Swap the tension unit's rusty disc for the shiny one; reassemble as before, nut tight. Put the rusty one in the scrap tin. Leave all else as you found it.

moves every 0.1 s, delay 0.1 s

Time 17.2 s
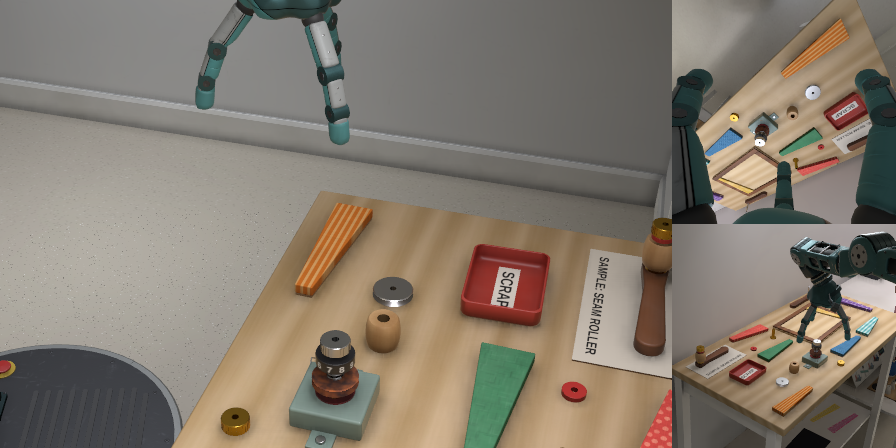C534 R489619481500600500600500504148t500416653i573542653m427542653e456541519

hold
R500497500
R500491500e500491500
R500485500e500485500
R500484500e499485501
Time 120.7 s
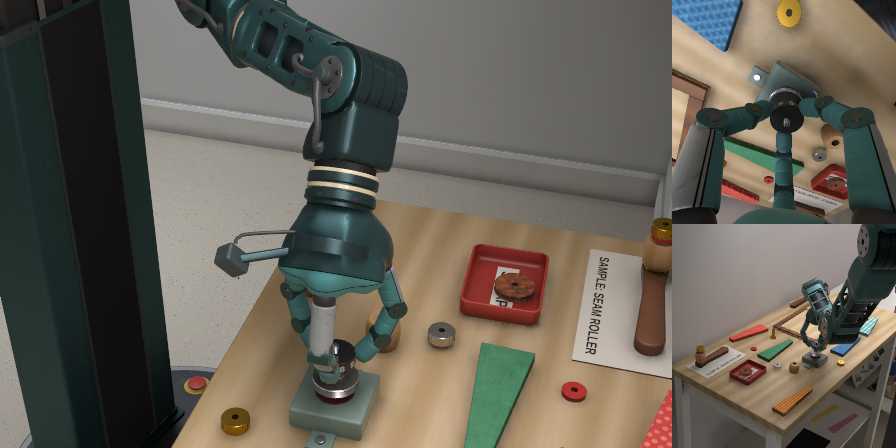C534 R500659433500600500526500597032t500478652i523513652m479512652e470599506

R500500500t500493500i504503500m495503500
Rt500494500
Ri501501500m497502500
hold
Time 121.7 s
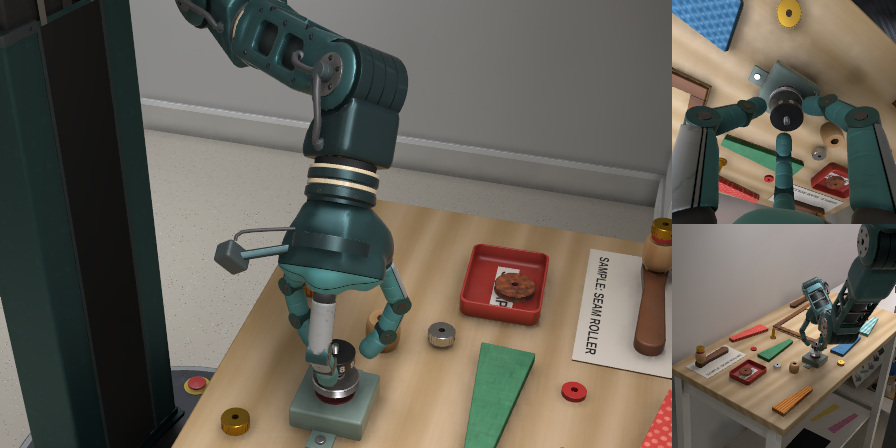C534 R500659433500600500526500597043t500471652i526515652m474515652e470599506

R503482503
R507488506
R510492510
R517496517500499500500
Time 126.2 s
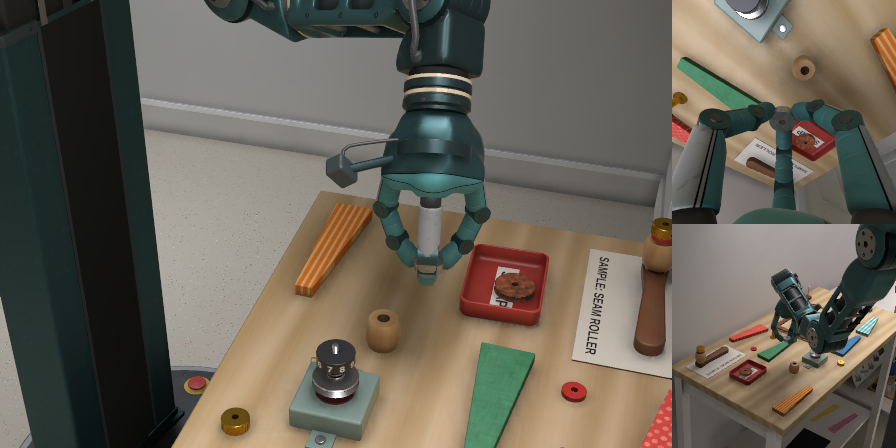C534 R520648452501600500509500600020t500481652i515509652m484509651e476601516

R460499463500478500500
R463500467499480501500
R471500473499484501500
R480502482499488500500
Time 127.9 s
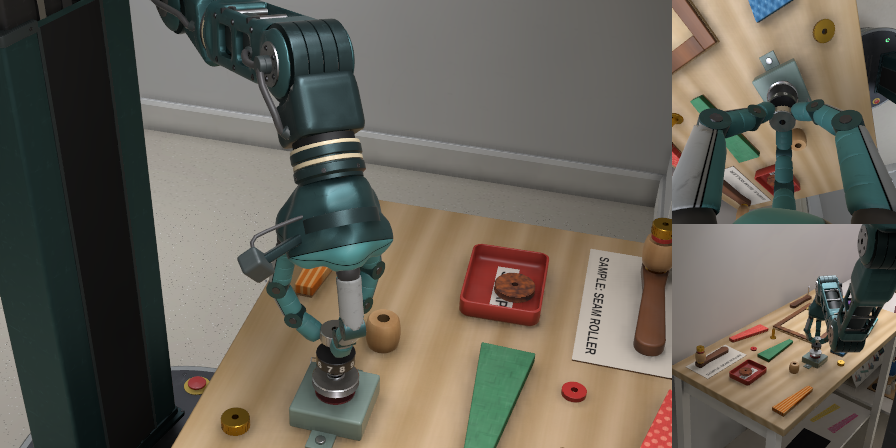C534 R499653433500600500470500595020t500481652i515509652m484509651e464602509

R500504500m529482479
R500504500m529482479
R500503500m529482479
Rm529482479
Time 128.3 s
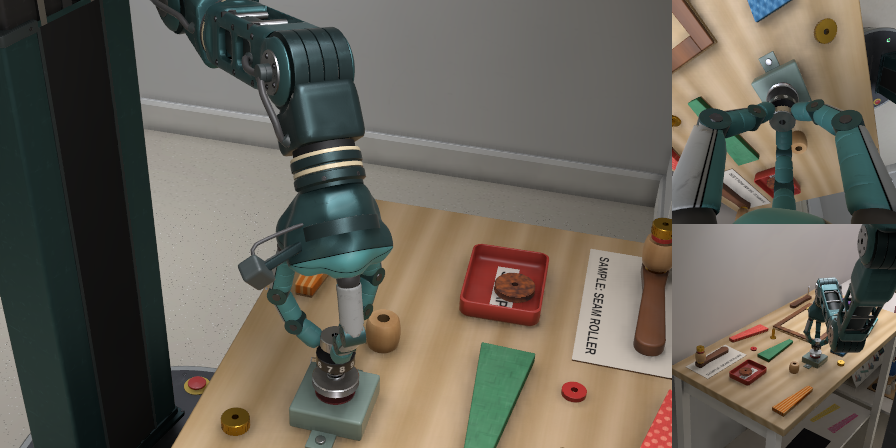C534 R499655433500600500470500595020t500481651i515509652m484509651e464602510

Rm529482479
Rm529482479
R500500500500503501500m529482479
R500501500500522501500m529482479
R501501500501542500500i471482479m529481479
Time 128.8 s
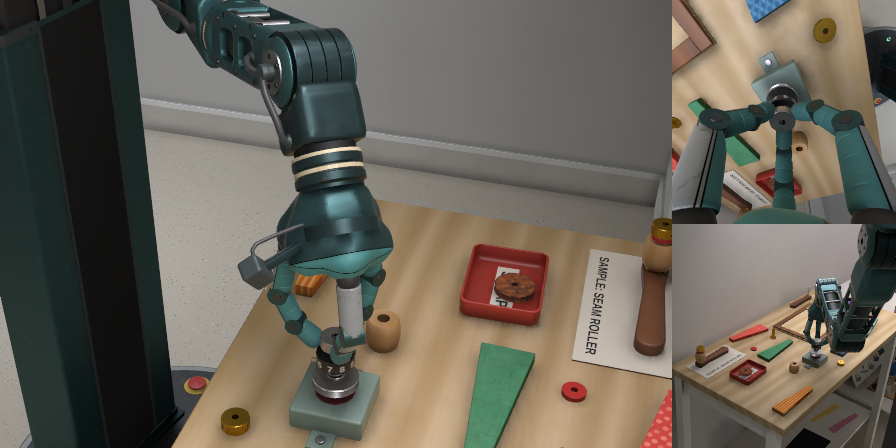C534 R499655433500600500474500597020t500481651i515509652m484509651e465602510

R501501500500555500500t500522488i474484482m526483482
R501501500500560500500t500525486i471482479m528481479
R501500499501562499500i471482479m528481479
R500500499503562498500i471482479m528481479
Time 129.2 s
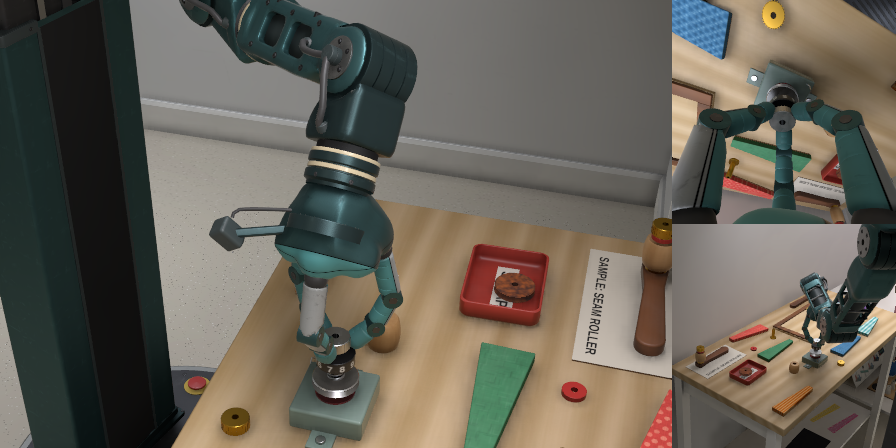C534 R499655434500600500549500587020t500481651i515509652m484509651e471598506

R500500499503561497500i471482479m528481479
R499500499502561495500m528481479
R499500499501562494500t500524486i471482478m528481478
R499500500501562494500i471482478m529481478
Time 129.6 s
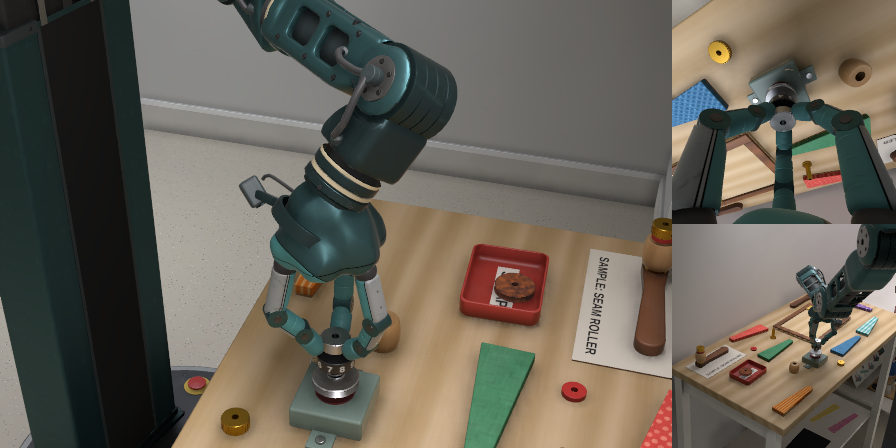C534 R499655434507600500598493520020t500481651i515509652m484509652e478588494

R499499500500562496500i471482478m529481478
R499499500500562497500i471482478m529481478
R500499500500562498500t500523487i471482478m529481477
R500499500500562499500i471482478m530481477
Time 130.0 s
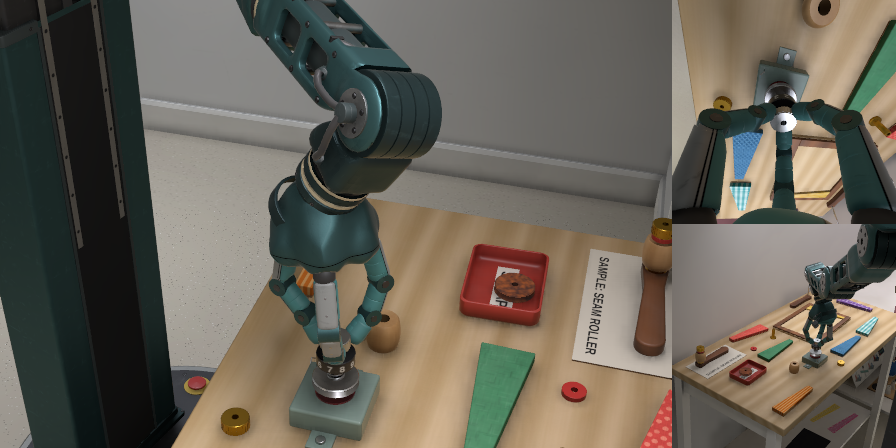C534 R499655434508599493578489438020t500482651i515509652m484509652e479577484

R500500500500562499500i471482478m530481477
R500500500499562499500i470482478m530481477
R500500500500562499500m530481477
R499500500500562498500m530481477
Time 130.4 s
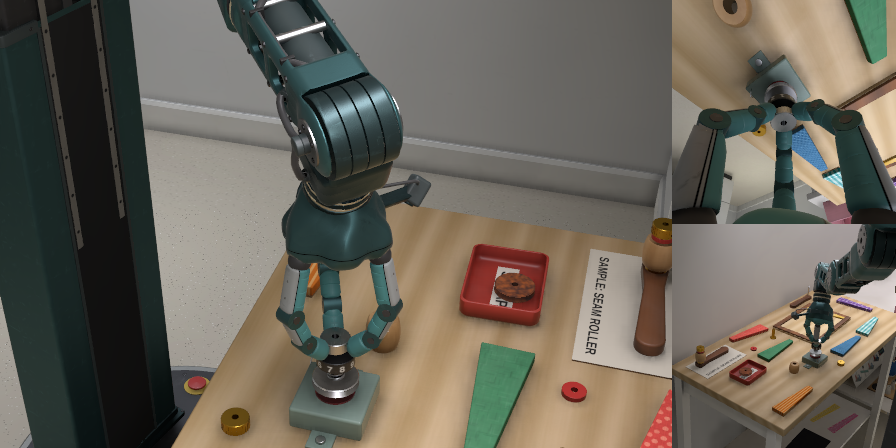C534 R500655433499599488504489401020t500482651i516509652m484509652e476574480

R499500500501562498500m530481477
R499500500502562497500m529481477
R499500500503562495500i470482477m529481477
R498500500502563494500m529481477
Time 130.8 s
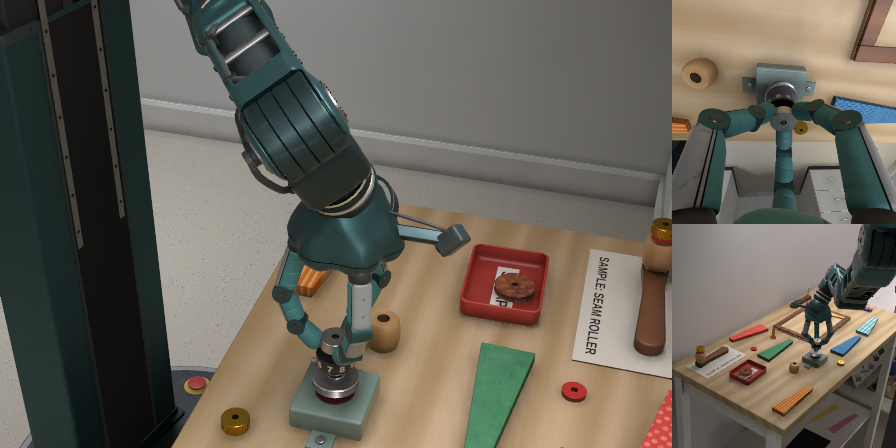C534 R499656433493600495427492433020t500482651i516509652m484509652e469583484

R499501501501563494500m529481477
R499501501499562495500i470483478m529481478
R500500502498562497500m528481478
R500500501498561498500m528482479
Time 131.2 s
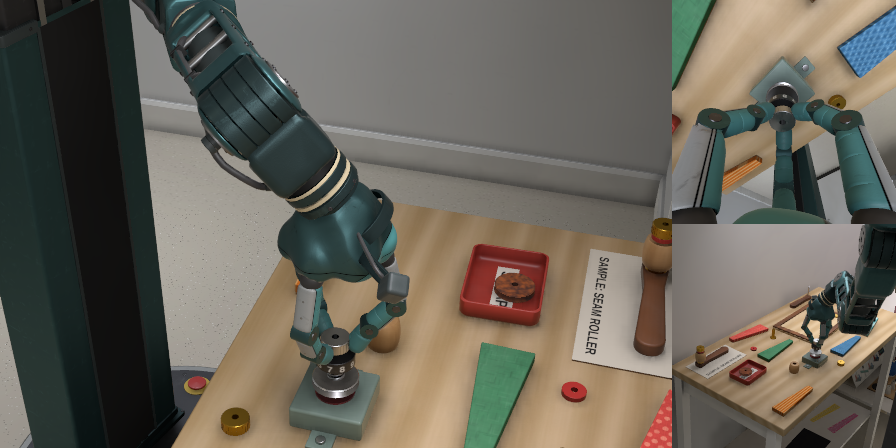C534 R499656433498600501401498512020t500481651i515509652m485509651e463595496

R501500501498543498500m528482479
R501500500498519499500m528482479
Rm528482479
Rm528481479
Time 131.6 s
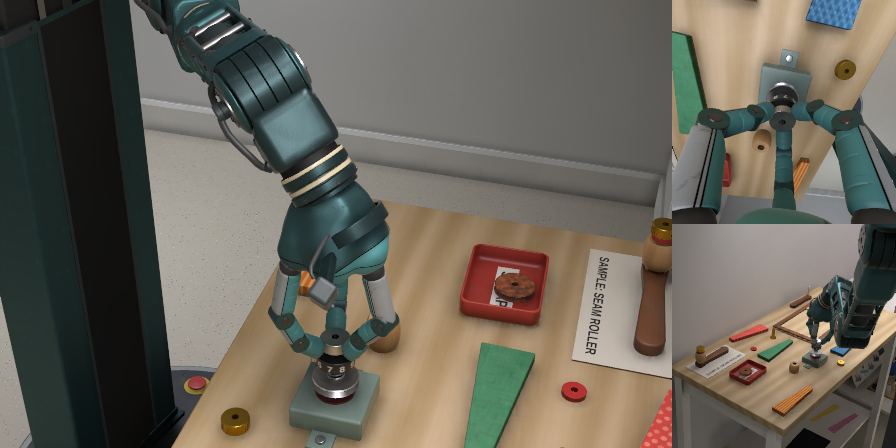C534 R499656433500600500418500558020t500481651i515509652m485509651e462601505

Rt500519491i477486485m522485485
Rt500508497i490494495m510493495
Rt500499500i500500501m500500501
Ri501500500m499500500
Rt500499499i501500499m499501499
R501501500t500498499i501501499m499501499
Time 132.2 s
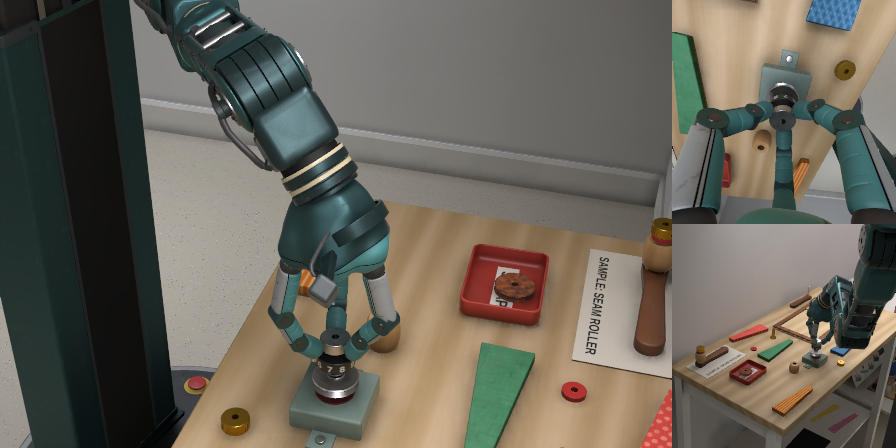C534 R499655433500600500418500558024t500479652i517510653m483510652e462601505

Rt500496500i503502500m496502500
Rt500494501i507504500m494504500
Rt500496501i507504500m495503501
Ri504502500
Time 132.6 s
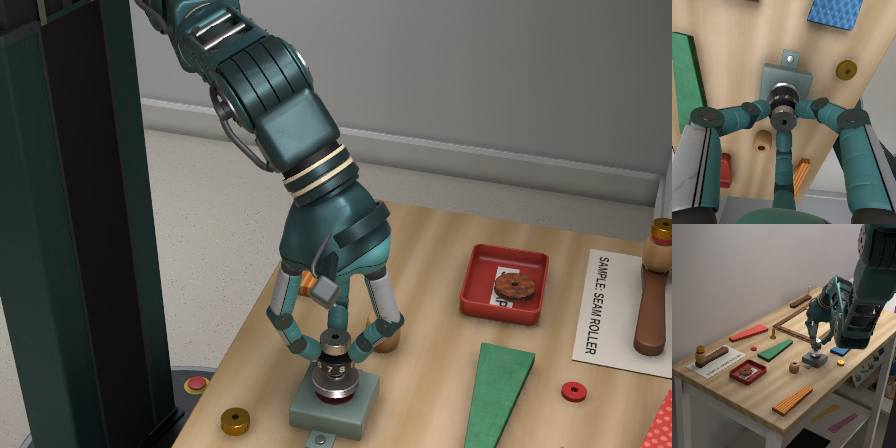C534 R499656433500600500418500558030t500476651i519511652m481511652e462601506

R500500500500499500500
R499499500501481500500
R499498500501458500500
R500498499500443501500m499500500
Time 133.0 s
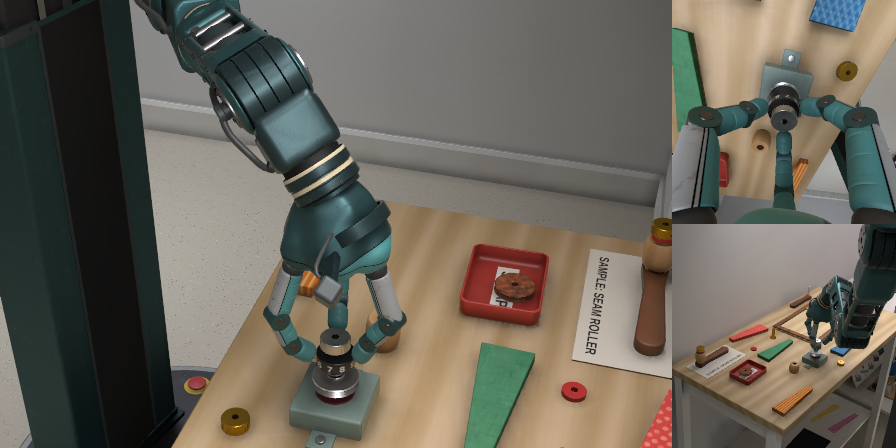C534 R499656434500600500413500550038t500473652i524514652m477513652e462600504

R501499499500439503500
R501499499499438504500
R501499500499438505500
R501499501498438504500
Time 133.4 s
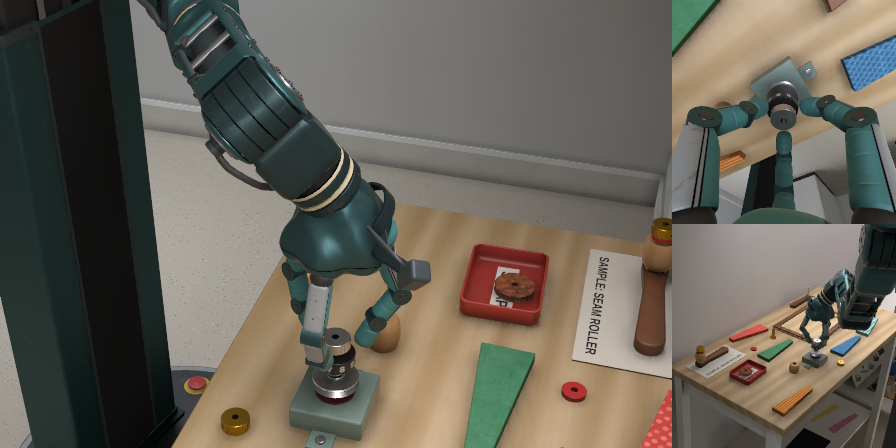C534 R499655433496600498405496470039t500473652i524514652m476514652e464591492

R501498501497438504500
R500499501497439502500
R500499501498439501500
R500500500499439500500
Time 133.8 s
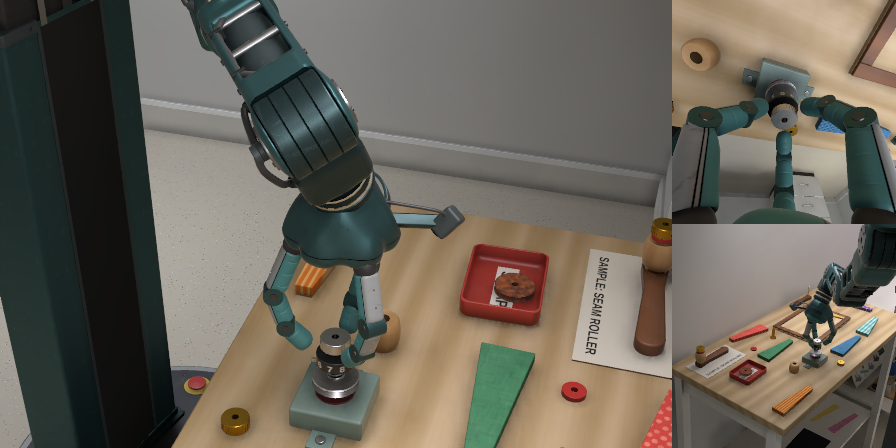C534 R499655433496599490462489408039t500473652i524514652m476514652e471580483

R500499500499439500500
R500499500500438500500
R500500500500438501500
R500500500500438501500
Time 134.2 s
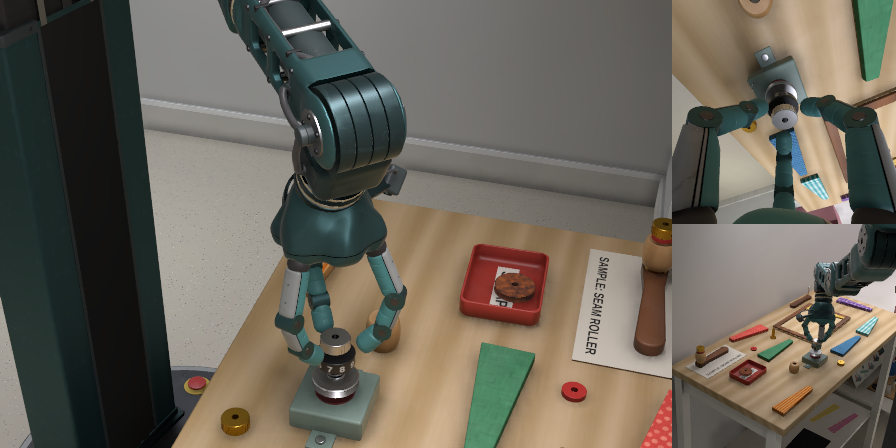C534 R499655433506599489545488411039t500473652i524514652m476514652e477575481

R500500500500439501500
R500500500501439503500
R501500499501439504500
R501501500500438505500
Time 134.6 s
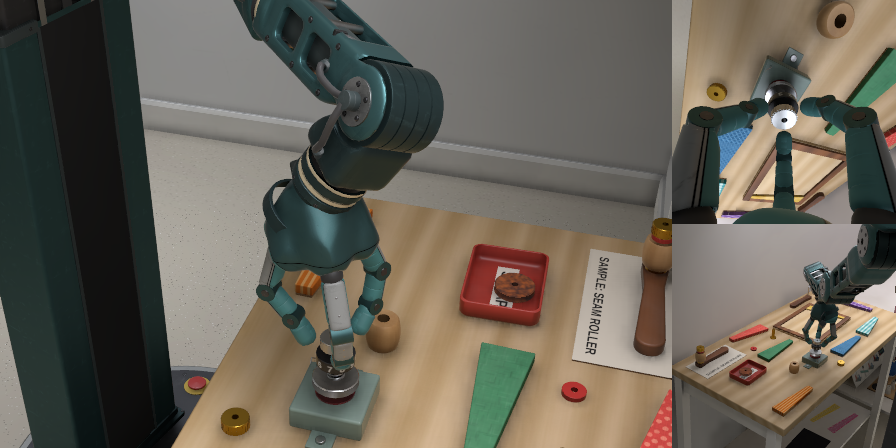C534 R499655433510599497597489477039t500473652i524514652m476514652e479581487

R501501501498438506500
R500501502497439505500
R500500502497439504500
R500500501497439502500
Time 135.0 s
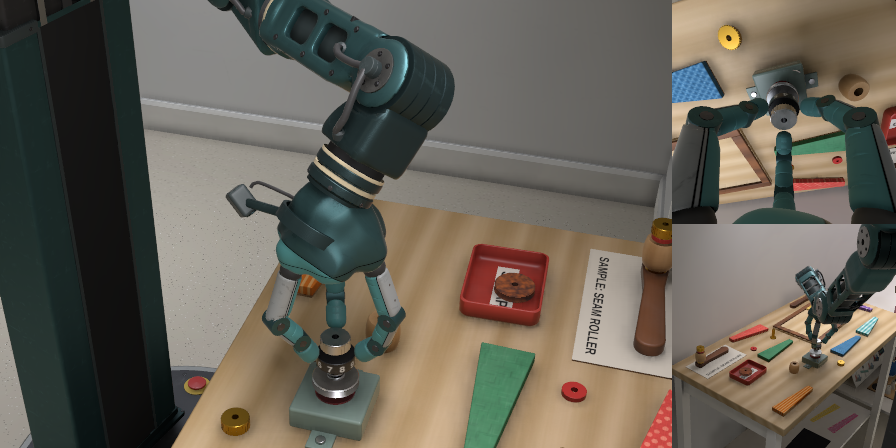C534 R499655433503600502581497559039t500473652i524514652m476514652e477592498

R500500501498439501500
R499501500499440500500
R499501500500443500500
R499500499499458500500
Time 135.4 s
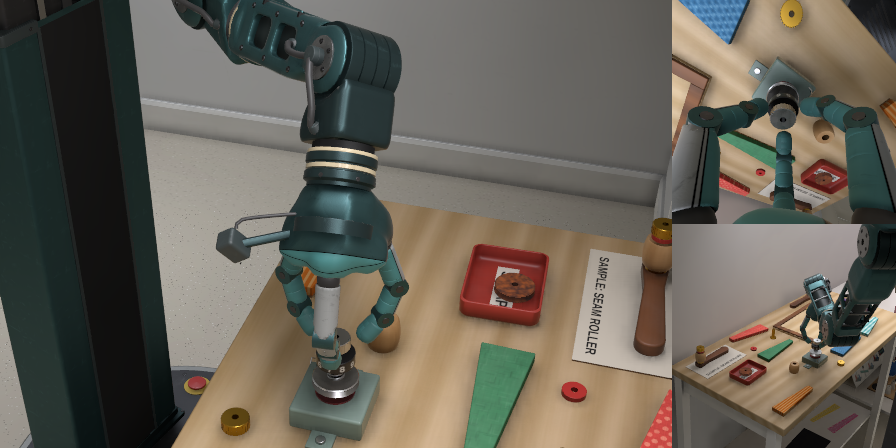C534 R499655434500600501508499600039t500473652i524514652m476514652e468601508

R499499499499479500500
hold
hold
hold
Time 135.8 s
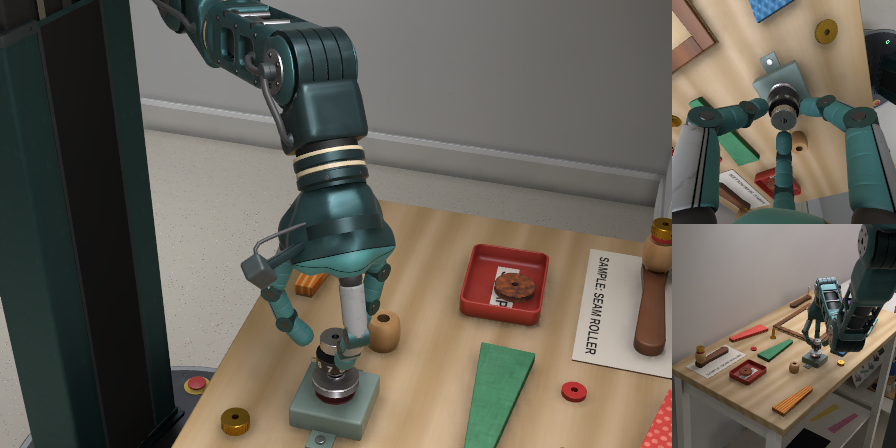C534 R499655433500600499470500595039t500473652i524514652m476514652e465602509

hold
hold
hold
R500501501
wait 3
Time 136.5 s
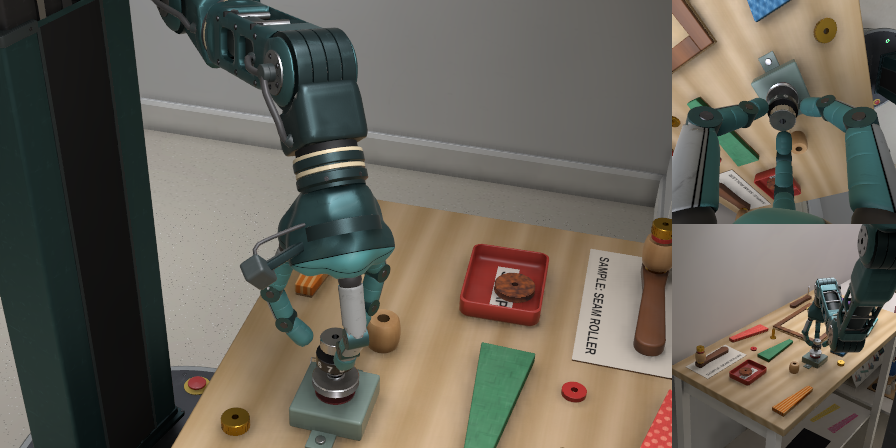C534 R499655434500600500470500595039t500473652i524514652m476514652e465602510

Rt500502500i498499500m503498500
Rt500504500i496498500m504498500
Rm504498500
Rt500504500i496498500m504497500
Rt500504500i496498500m504497500
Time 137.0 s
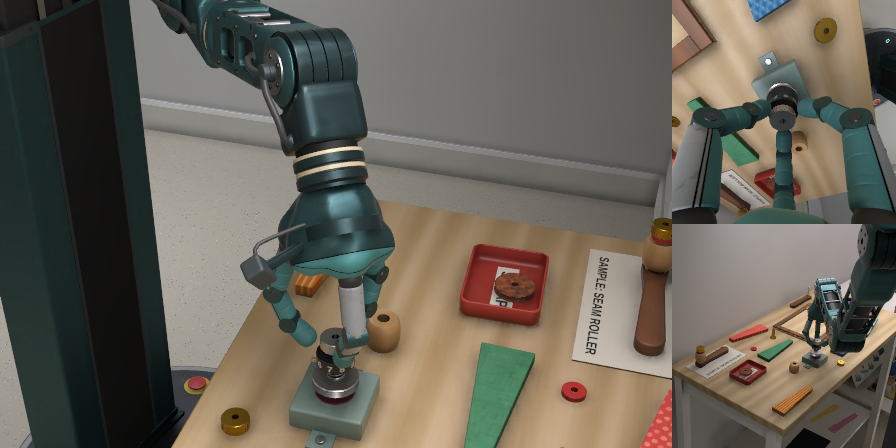C534 R499655434500600500470500595031t500476652i521512652m480512652e465602510

Rt500504500i496498500m504497500
Rt500499500i496498500m504497500
Ri496498500m502499500
Rt500507498i492496497m508495496
R500500500t500519492i479488487m522487486
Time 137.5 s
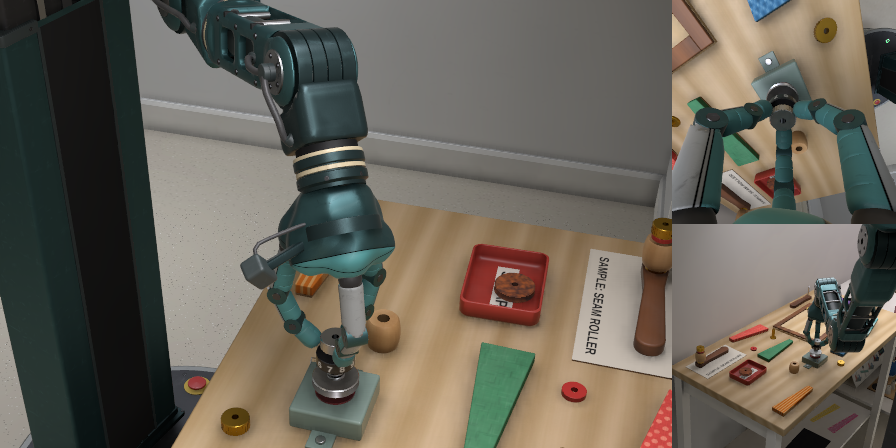C534 R499655434500600500470500595025t500477652i518510653m483510653e465602510

Rt500526486i470483478m531482477
hold
R500499500500505500500
R500499500500523500500
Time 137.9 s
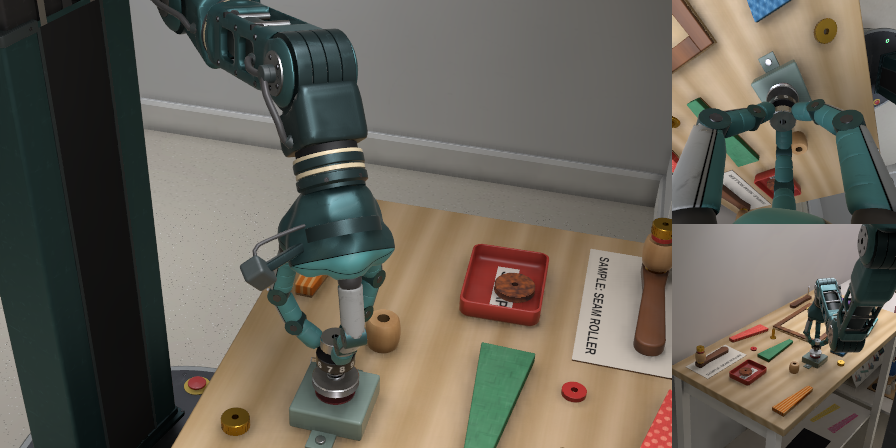C534 R499656433500600500471500596020t500481651i516509651m484509652e465602510

R500499500500543500500t500523488i472484480
R500499500500556500500
R500499500500560500500t500526485i469483476m533481474
R500499500501561499500t500527484i468482475m534481473
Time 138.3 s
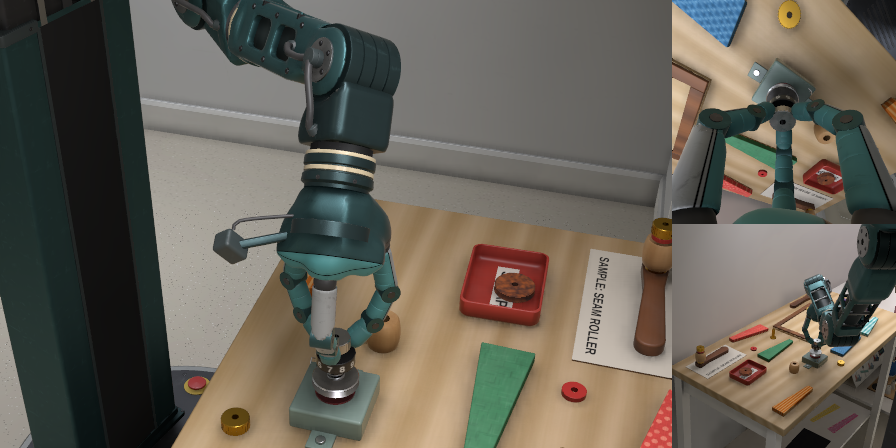C534 R499656434500600501531499595020t500481651i515509651m484509652e469600507

R500499499502562498500i468482475
R499499499503562496500i468482475m534481472
R499498500503562495500
R499498500502561495500
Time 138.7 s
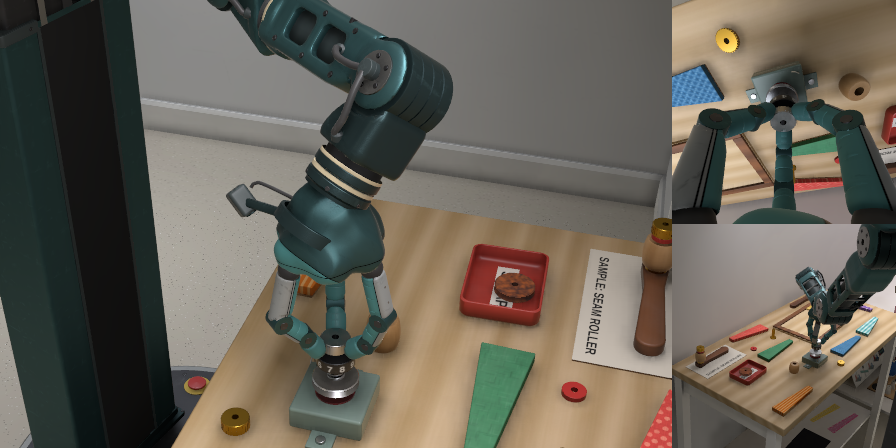C534 R499656433505600501592495538020t500481651i515509651m484509652e477590497

R499498500501561495500
R499498501499562496500i468483475m535481472
R499498501499562498500i467483475m535481472
R500498501500562499500t500525486i467483475m535481473
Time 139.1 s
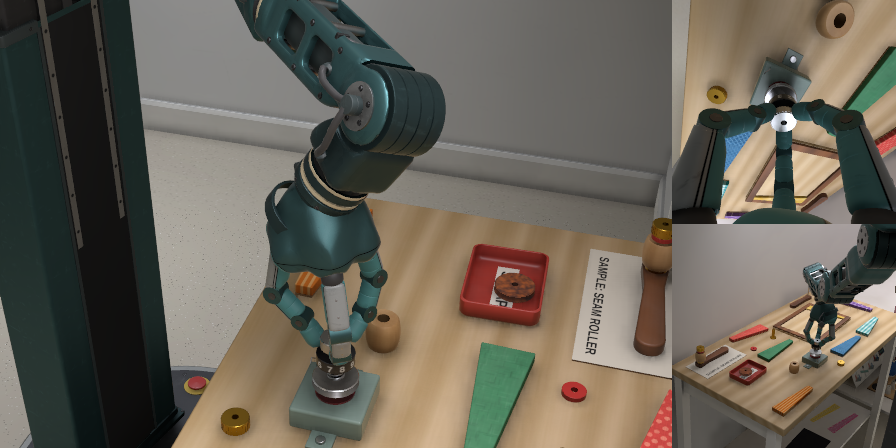C534 R499656434510599494588489454020t500482651i515509651m484509652e479580486

R500498500500561499500i467483475m535481473
R500498500500562499500i467483475m536481472
R500498500500562499500i467484475m536481471
R500498500500562499500i467484475m536481471
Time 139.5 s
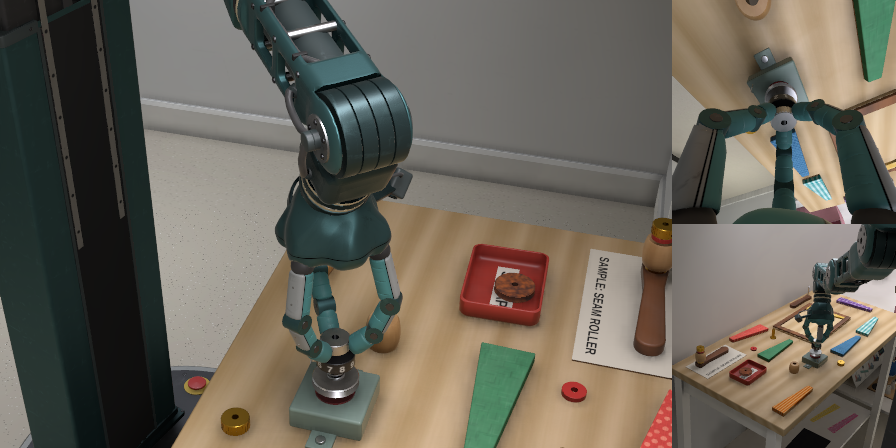C534 R499656433503599489533489406020t500482651i515509651m484509652e477573480

R499498500500562499500i467484475m536481471
R499498500501562498500i467484475m536481471
R499499500502562496500i467484475m536481471
R498499500502562495500i467484475m536481471
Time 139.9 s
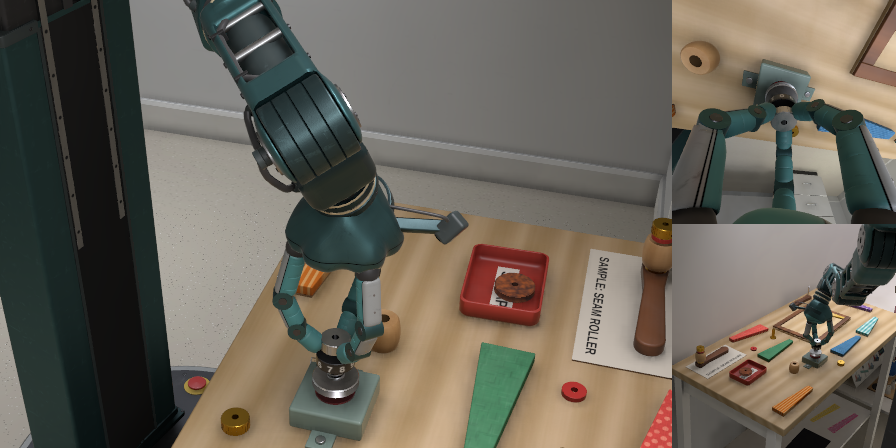C534 R500656433494600493441491420020t500482651i515509651m484509652e471581483

R498499500502562495500i467485475m536482471
R498499501501563495500i467485475m536482471
R498499502499563495500i467485475m536482471
R499499502498562497500i467485475m536482471
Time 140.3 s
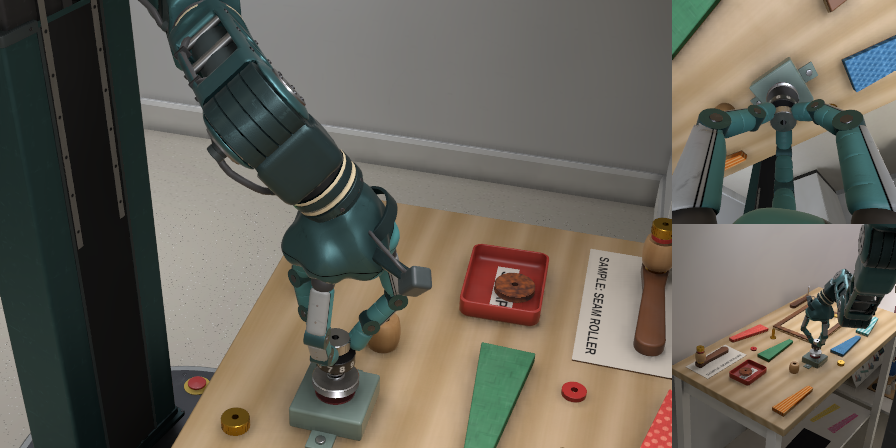C534 R499656433497600501400497493020t500481651i515509651m484509652e464592493

R499499502498559498500t500526485i467485476m536482471
R500499502498540499500i467486476m536482471
R500499501498518499500i467486476m536482471
Ri467486476m536482471
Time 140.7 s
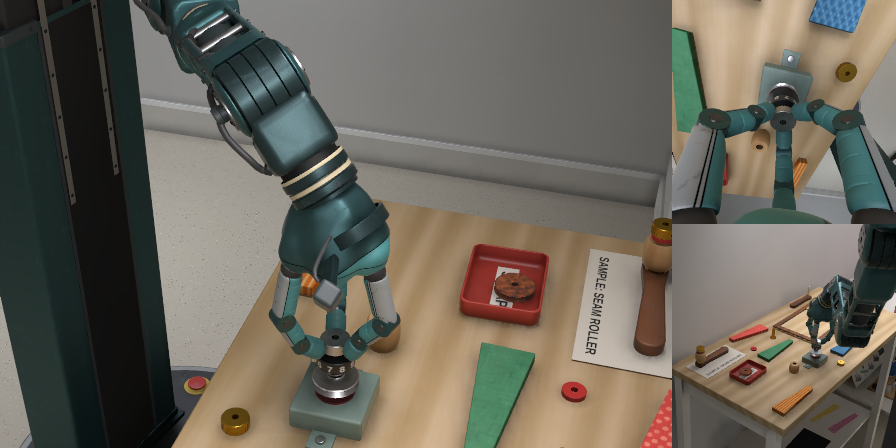C534 R499656433500600501418499557020t500481651i515509651m484509652e462600505

Ri467486476m536482472
Rt500521489i473487482m530485479
Rt500508497i488495495m513494494
Rt500499500i500500501m500500501
R501499501t500499500i501500500m499500500
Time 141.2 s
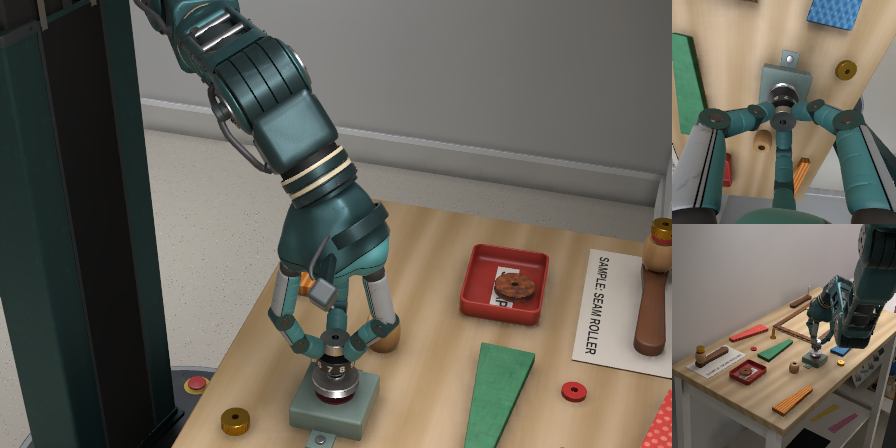C534 R499656433500600500419500558021t500480652i516509652m484509652e462601505

Rt500499499i501501499m499501499
Rt500499499i501501499m499501499
Rt500495499i504502499m495503499
Rt500493501i506503500m494504500
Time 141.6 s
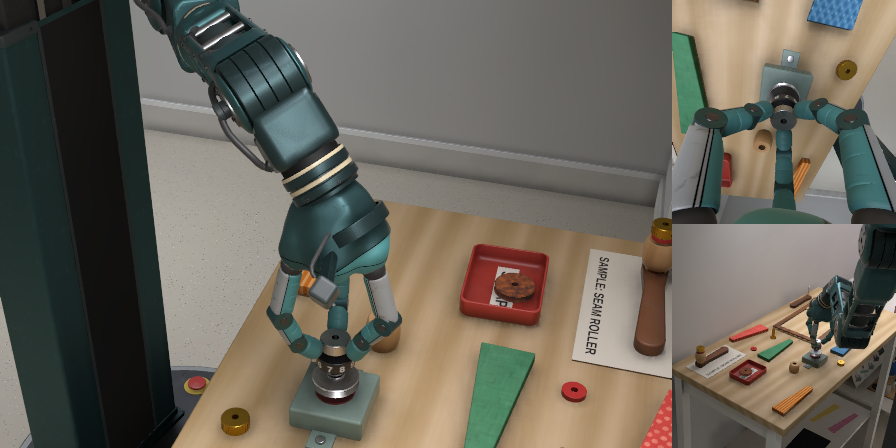C534 R499656433500600500418500558027t500478651i519511652m482511652e462601505

Rt500495501i506503500
Rt500498501i503502501
R499500500500497500500
R499500500500478501500
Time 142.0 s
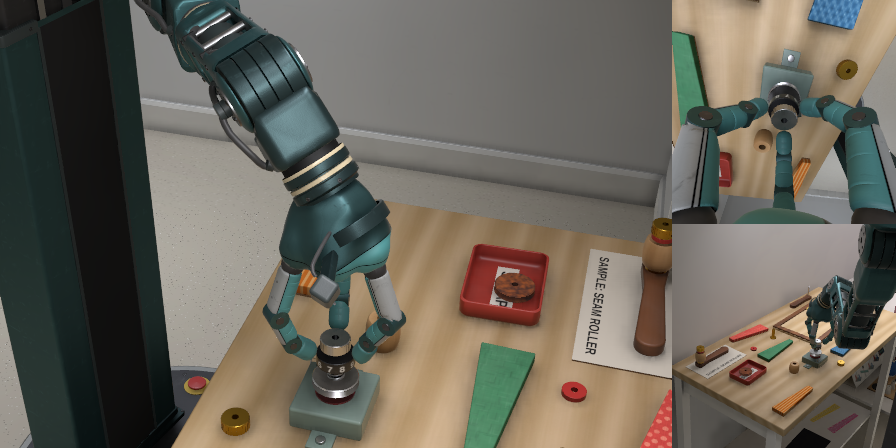C534 R499655433500600500418500558039t500472652i524514652m476514652e462601506

R499500500500456501500
R500499499500442501500
R501499499501439502500
R501499499500439504500
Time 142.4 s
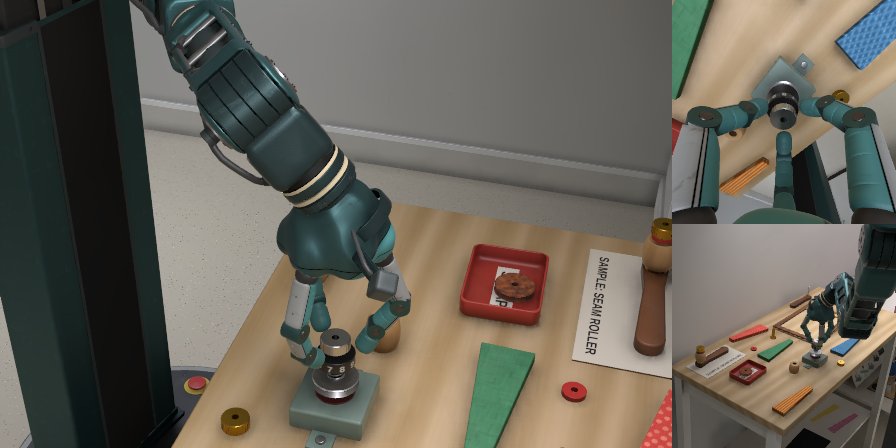C534 R499656434499600500400499500039t500472652i524514652m476514652e462597499

R501499500498439505500
R501499501497438504500
R501499501496438504500
R500499501497439502500
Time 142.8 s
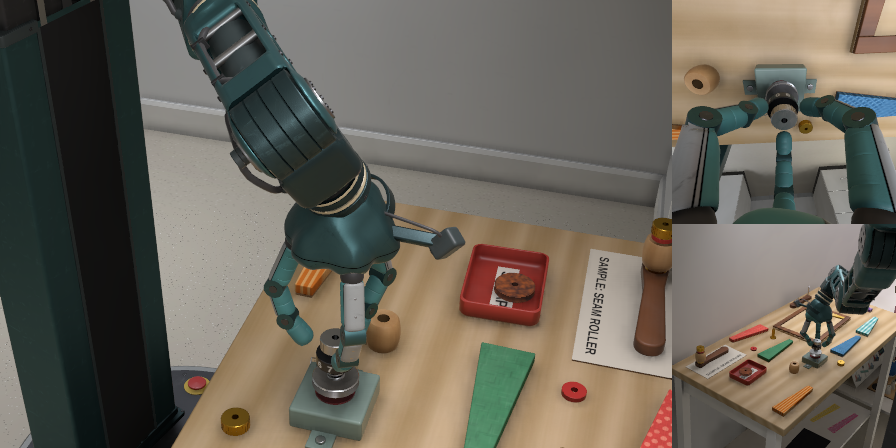C534 R499655433495600493436492424039t500472652i524514652m476514652e468585486

R500499501498439501500
R500499500499439500500
R500500500500438500500
R500499500500438500500
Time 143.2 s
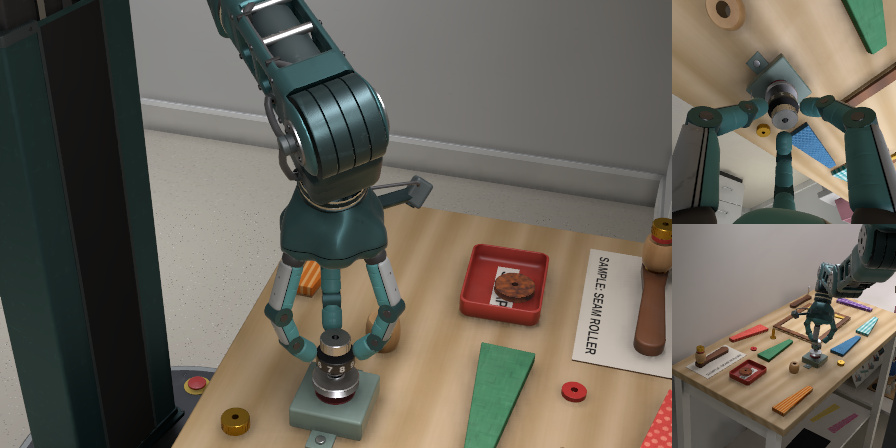C534 R499655433502599488516488402039t500472652i524514652m476514652e475576481

R500499500500438501500
R500500500500439501500
R500500500500439501500
R500501500501439503500
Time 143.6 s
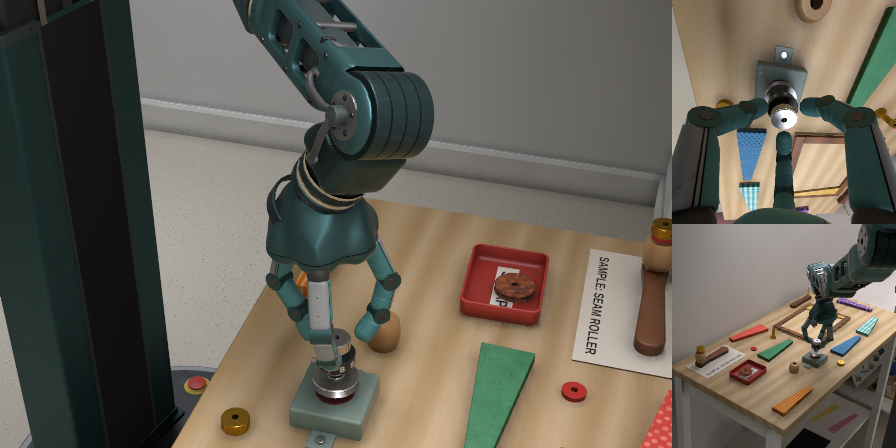C534 R499655433510599494585488449039t500472652i524514652m476514652e479576483

R500501500500439505500
R501500500499438505500
R501501501498438505500
R501500501497439505500
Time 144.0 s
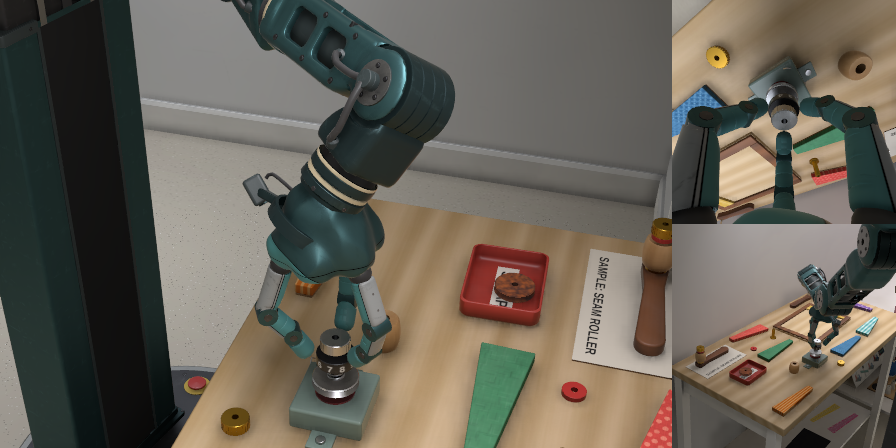C534 R499655433506600502594494533039t500472652i524514652m476514652e479586492

R500500502497439504500
R499501502498439502500
R499501501499439501500
R499500500499441500500
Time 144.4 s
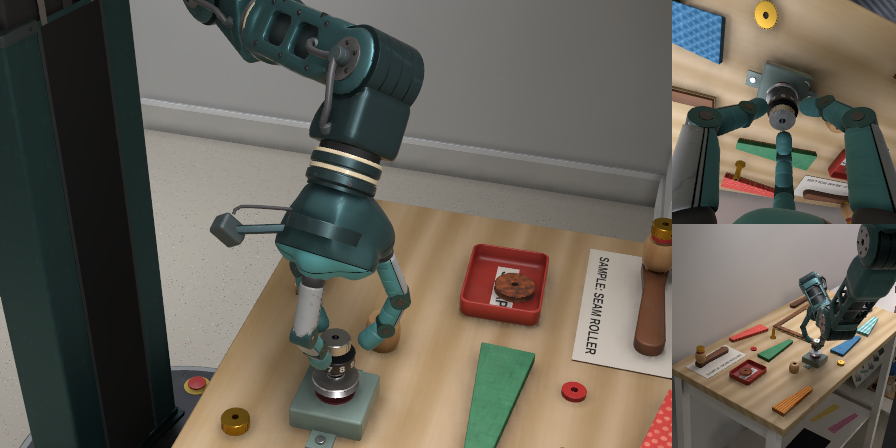C534 R499656434500600501536499593039t500472652i524514652m476514652e472597505

R499500499499443500500
R499500499499459499500
R500499499499481499500
R500500500
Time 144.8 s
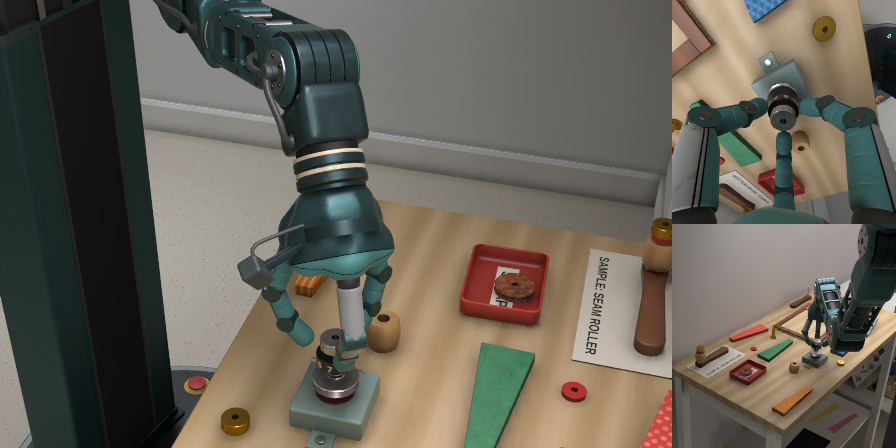C534 R499655433500600500471500596039t500472652i524514652m476514652e465602509

hold
Ri499500500m501500500
Rt500504500i496498500m504498500
hold
Rt500504500i496498500m504498500
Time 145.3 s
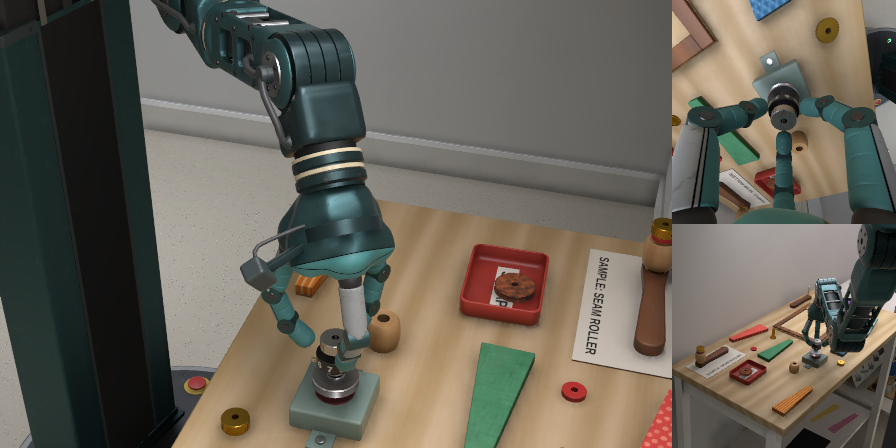C534 R499655433501600500470500595038t500472652i524514652m476514652e465602509

Rt500504500i496498500m504498500
Rt500504500i496498500m504498500
Rt500504500i496498500m504498500
Rt500499500i496498500m504498500
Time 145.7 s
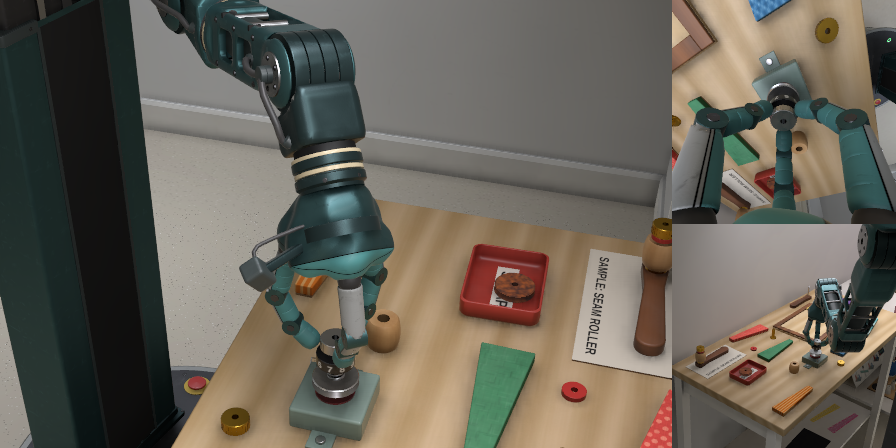C534 R499655433501600500470500595026t500478652i518511652m482511652e465602509

Rt500502499i497499499m502499499
Rt500514494i484491491m516491491
Rt500525487i472484480m528484480
Rt500529483i466480473m534480473
Ri467481474
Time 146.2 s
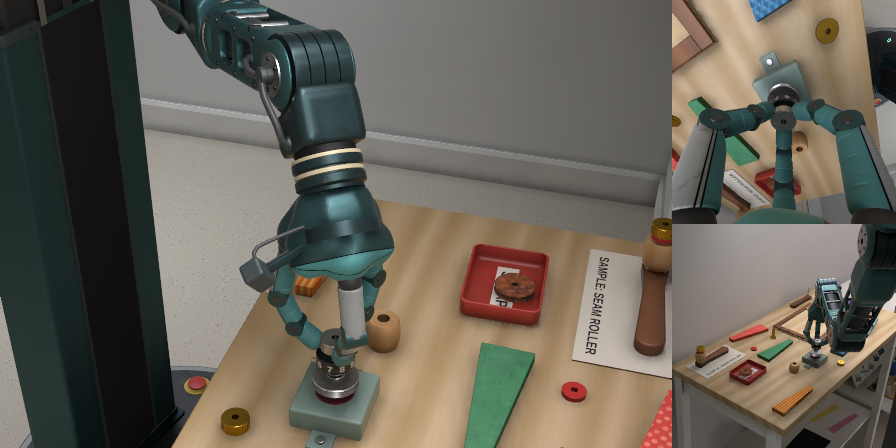C534 R499656433500600500470500595021t500481652i516509652m484509652e465602509

R500499501500516500500m533481474
R500499501501537501500
R500499502501552501500
R501499501500559500500
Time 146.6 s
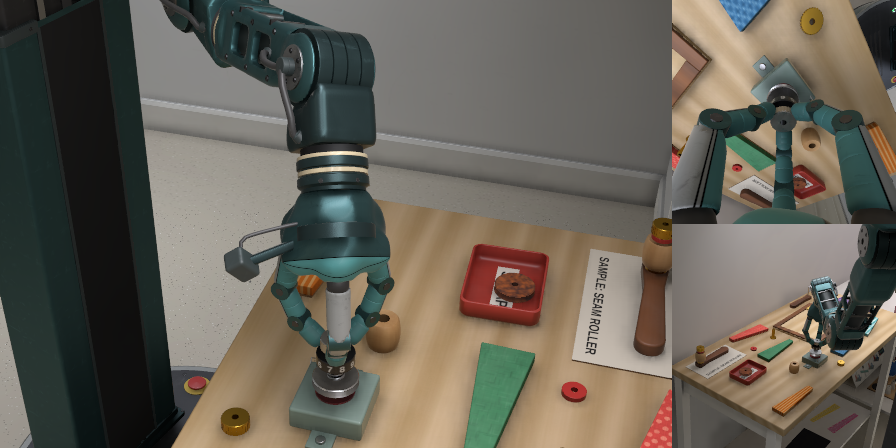C534 R499656433500600501502499600020t500481651i515509651m484509652e466601509

R501499501500562500500
R500499501502562499500
R500499500503562497500
R500499500503562496500
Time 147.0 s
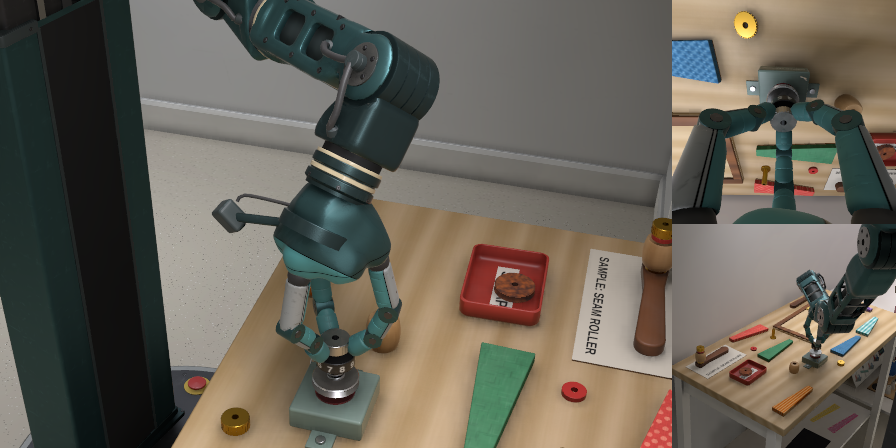C534 R499656433503600501577497564020t500482651i515509651m484509652e475594501

R500498500502562496500
R499498500501562495500
R500498501500562495500t500525485m534480473
R500498501500561497500
